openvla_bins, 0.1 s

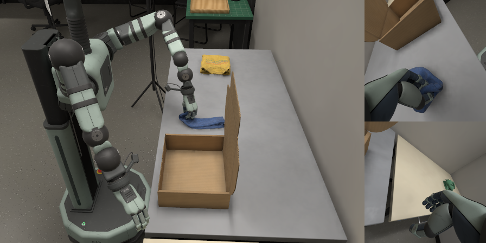R -130 278 904, 0 78 63, 66 47 -58, 50, tips 13 8 104, 17 70 105, 3 71 105, -11 71 102. L 19 -32 1476, -18 56 81, -49 -76 42, 5, tips 13 -32 102, 17 -48 104, 3 -50 104, -11 -48 103. Base. Camera 1702, 0 -78 -63

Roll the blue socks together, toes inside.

128 128 128 128 128 128 157 128 128 128 128 128 128 128 128 128 128 128 128 128 128 128 136 126 131 0 127 131 129 128 126 129 128 128 128 128 127 127 128 128 128
